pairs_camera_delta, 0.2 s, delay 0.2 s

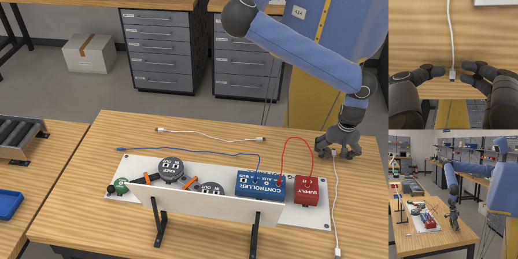R 534 99 1340, 8 61 79, -96 -16 23, 30, tips 0 -27 158, 15 25 160, -15 25 160. Base. Camera 1028, -5 -73 -68

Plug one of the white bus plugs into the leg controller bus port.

position x=+2 y=+1 z=+11 rotation rx=+0.0 ry=-0.7 rz=-0.7 thumb thumb_x=+0 thumb_y=+0 thumb_z=+0 index index_x=+0 index_y=+0 index_z=+0 middle middle_x=+0 middle_y=+0 middle_z=+0 | base forward=+0 left=+0 turn_left=+0.0
